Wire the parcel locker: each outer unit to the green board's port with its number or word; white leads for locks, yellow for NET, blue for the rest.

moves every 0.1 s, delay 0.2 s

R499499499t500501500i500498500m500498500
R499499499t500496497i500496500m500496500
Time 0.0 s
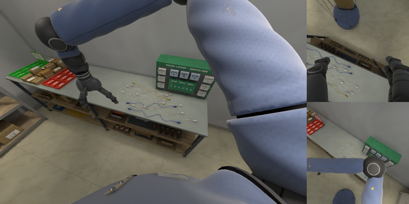C548 R427611349500600500400500492152t500408677i515590678m485590678e529492362 E495549

Ri500478506m500478506
Rt500498498i500475506m500475506
Rt500502500i500475505m500475505
Rt500504501i500475503m500475503
Rt500505501i500475501m500475501
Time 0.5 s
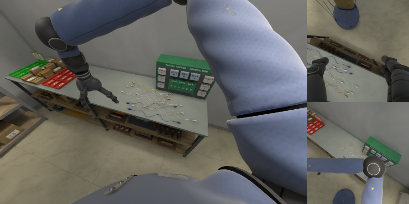C548 R427611349500600500400500492145t500405674i515573683m485573683e529492362 E495549

Rt500506501i500475499m500475499
Rt500507501i500475498m500475498
Rt500510501i500476496m500476496
Rt500513501i500476494m500476494
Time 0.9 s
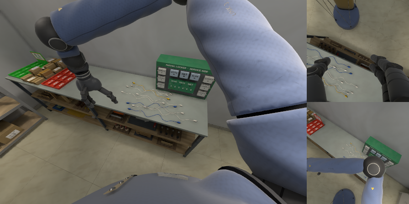C548 R427611349500600500400500492105t500412676i515539685m485539685e529492362 E495549

Rt500515501i500482495m500477493
Rt500511500m500477491
Rm500478490
Rm500479488
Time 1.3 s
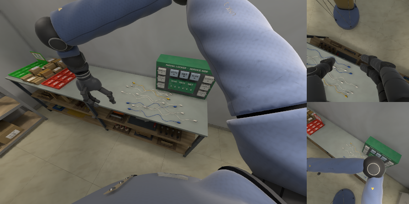C548 R427611349500600500400500492066t500425677i515515679m485514679e529492362 E495549

Rm500481488
R499498497m500486489
Rm500491491
Rm500495493
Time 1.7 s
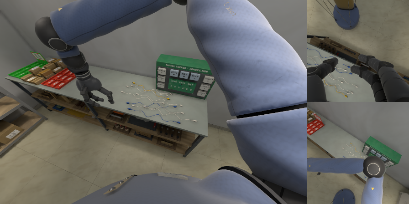C548 R427611349500600500400500492045t500432677i515511678m485488666e529492362 E495549

Rm500497493
Rm500497493
Rm500497493
R500493499m500498493e500496501
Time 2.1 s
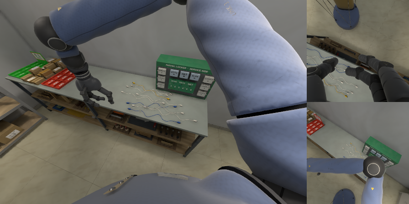C548 R426611348500600500400500492040t500432677i515511678m485479656e529492362 E495549

R499485498m500498493e500487501
R499477498m500498493e500479500
R499474498m500499493e500478500
R500474499m500499493e501479500
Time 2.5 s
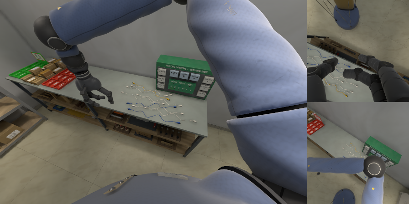C548 R426610348500600500400500492039t500432677i515511678m485475646e529492362 E495549

R500478499m500499493e501481501
R500486499m500499493e499486502
Rm500500493
Rt500501500m500500493
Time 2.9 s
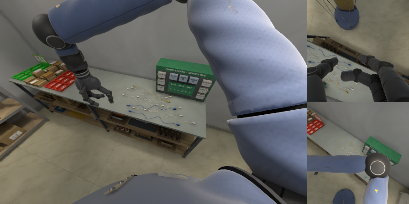C548 R426609348500600500400500492038t500432677i515511678m485474637e529490362 E495549

Rt500502500m500500493
Rt500504500m500500493
Rt500504499m500501493
Rt500504499m500501493 B501501500
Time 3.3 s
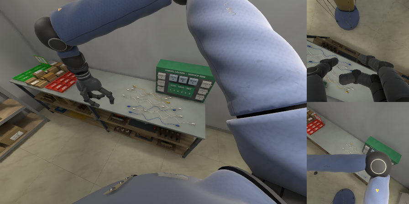C548 R427611348500600500400500492037t500433676i515511678m485473629e529492362 E495549

Rt500503499m500501495 B503504498
Rt500503498 B507510495
Rt500503499 B512517492
Rt500503499 B517523489
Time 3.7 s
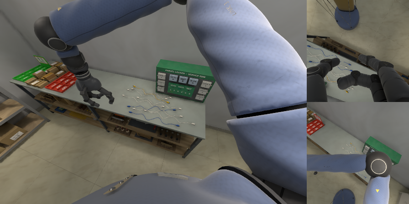C548 R426611348500600500400500492032t500438675i515511678m485475620e528492363 E495549

Rt500503499 B521528487
Rt500502499 B525533485
B528538482
B532543479
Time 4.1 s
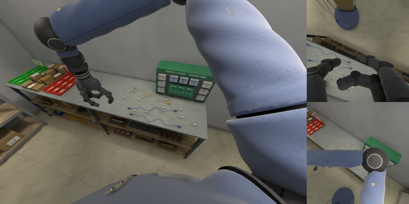C548 R426611349500600500400500492029t500441674i515511678m485475619e527492363 E495549

B535547478
Rt500499500 B538551476
B540554475
B542556474
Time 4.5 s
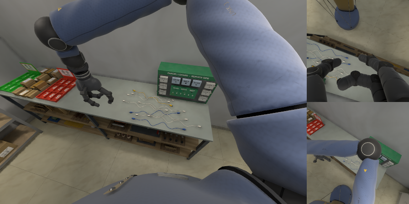C548 R426611349500600500400500492028t500442673i515511678m485475619e526492364 E495549

B544557473
B545559472
B545559472
B544559472
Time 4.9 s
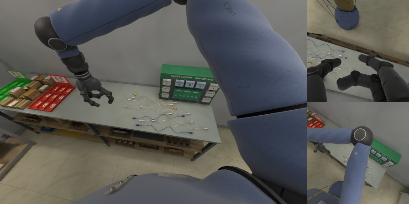C548 R426611349500600500400500492029t500442673i515511678m485475619e529492362 E495549

B543558473
B542556474
B541554475
B539552476
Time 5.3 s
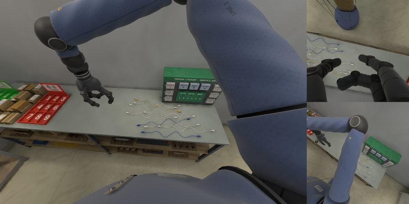C548 R427611348500600500400500492029t500442673i515511678m485475619e528492364 E495549

B536548477
B533544479
B530540481
B527535483
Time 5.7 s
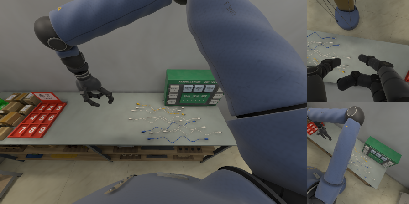C548 R427611348501600500400501492029t500442673i515511678m485475619e530492362 E495549

B522530486
B518524489
B513518492
B509512494
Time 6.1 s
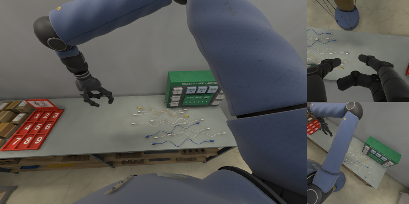C548 R427611348501600500400501492029t500442673i515511678m485475619e529492362 E495549

B504506497
hold
hold
E496500
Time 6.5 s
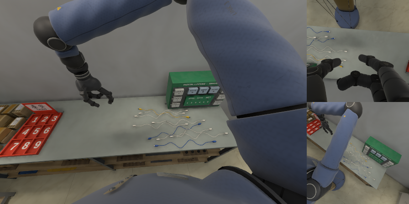C548 R427611348501600500400501492029t500442673i515511678m485475619e530492361 E495549

E477498
E451495
E430493
E429493
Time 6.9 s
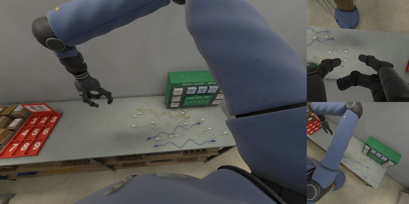C548 R421611345500600500401500488029t500442673i515511678m485475619e523492363 E493549

E450495
hold
hold
hold
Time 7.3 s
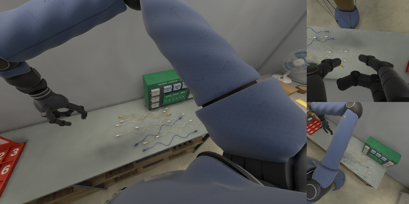C547 R394611318500600500407500462029t500442673i515511678m485475619e488492362 E478547

hold
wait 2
Rt500506499i500502500
Rt500525500
Rt500525500
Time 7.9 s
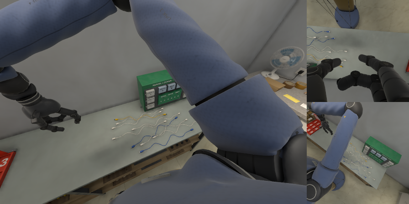C547 R392611316500600500408500460029t500442673i515511678m485475619e485492362 E476547

Rt500520498
Rt500510497
Rt500506497
Rt500504498
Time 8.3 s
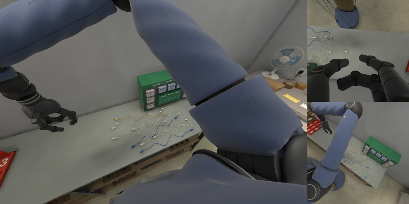C547 R392611316500600500408500460005t500466673i515513678m485475619e485492362 E476547

hold
hold
R501503501500498501500
R502508505500496502500
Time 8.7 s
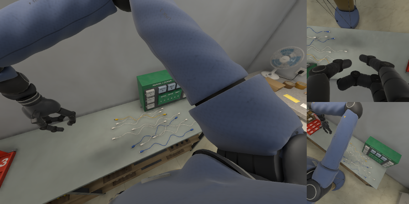C547 R392611316500600500408500460000t500472670i515513678m485475619e485492362 E476547

R503516511500493504500
R504522515500491506500
R506530520499488508500
R507534524499486510500e530526528
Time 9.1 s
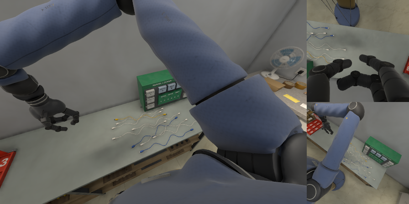C546 R393618321495600500412496452000t500472670i515513678m485475619e489497367 E476547

R508536526500485510500e533527528
R508536526500485510500e534530527
R507538525499484510500e534534526
R506537525499484511500e535534524
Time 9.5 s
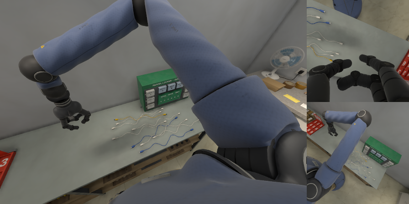C547 R395631330484599497424486437000t500472670i515513678m485475619e498505375 E476547

R506537525500485511500
R507537526500485511500
R507537526500485510500
R506537526499484510500e532537515
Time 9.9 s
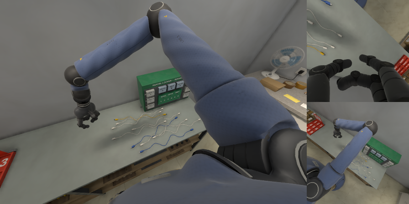C547 R398647341471595490443475422000t500472670i515513678m485475619e512518385 E476547

R505538526499484510500e531536513
R506538526500485511500e530535511
R506538526500485511500
R506538525500485510500
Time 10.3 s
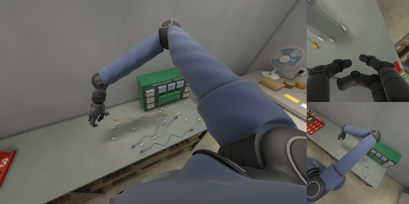C547 R401666353460590480470467411000t500472670i515513678m485475619e528536392 E476547

R506539525499485510500
R505538524499485510500
R505539524500485510500e506534501
R504539523500485510500e500532499
